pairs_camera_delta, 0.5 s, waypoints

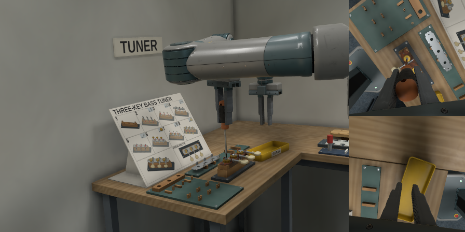R 388 26 1606, 7 98 18, 80 5 -59, 22. L 174 14 1311, 6 98 18, -50 -13 86, 33. Base. Camera 475, -6 -98 -19

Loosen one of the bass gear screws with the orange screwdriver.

R: position x=+0 y=-1 z=+0 | L: position x=+0 y=-1 z=+0 rotation rx=+4.1 ry=+67.7 rz=+12.7 grip=-10 | base forward=+0 left=+0 turn_left=+0.0
